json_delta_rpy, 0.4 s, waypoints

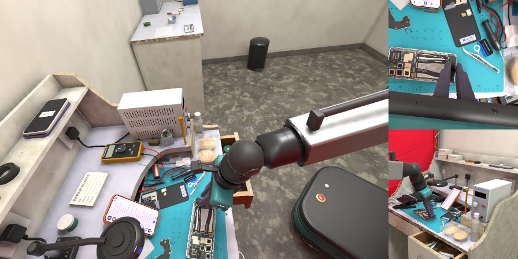R 546 635 800, 31 20 -93, 55 -84 0, 12. Camera 374 784 1367, 52 -44 -73, -72 -69 -10

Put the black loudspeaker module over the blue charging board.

{"arm": {"position": {"x": 0.2, "y": -0.7, "z": -4.0}, "rotation": {"roll": -0.2, "pitch": 0.1, "yaw": 0.0}, "grip": 0.07}}
